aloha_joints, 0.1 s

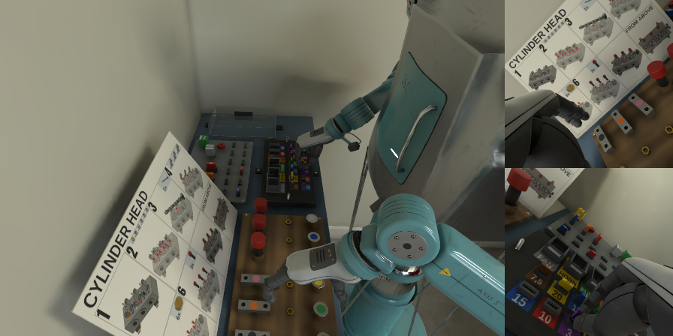R joints -20 36 -36 128 -25 -64 63, 276 -202 40, 10 -1 -100, 99 -10 10, 0, tips 15 41 124, 18 55 126, 7 45 63. L joints -20 28 1 144 15 -82 22, 305 274 148, -3 0 -100, -100 0 3, 96, tips 15 12 123, 21 -106 124, 4 -106 125. Torso joints 417. Base. Camera 374 547 647, 6 -76 -64, -100 -8 0
[-0.352, 0.492, 0.022, 2.508, 0.269, -1.436, 0.382, 1.00, 0.015, 0.012, 0.123, 0.021, -0.106, 0.124, 0.004, -0.106, 0.125, -0.351, 0.633, -0.627, 2.238, -0.438, -1.118, 1.102, 0.00, 0.015, 0.041, 0.124, 0.018, 0.055, 0.126, 0.007, 0.045, 0.063, 0.417, 0.000, 0.000, 0.000]

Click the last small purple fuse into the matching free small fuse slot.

[-0.351, 0.492, 0.021, 2.508, 0.269, -1.438, 0.382, 1.00, 0.015, 0.012, 0.123, 0.021, -0.106, 0.124, 0.004, -0.106, 0.125, -0.347, 0.634, -0.627, 2.231, -0.426, -1.115, 1.101, 0.00, 0.017, 0.054, 0.119, 0.019, 0.041, 0.120, 0.007, 0.045, 0.063, 0.417, 0.000, 0.000, 0.000]
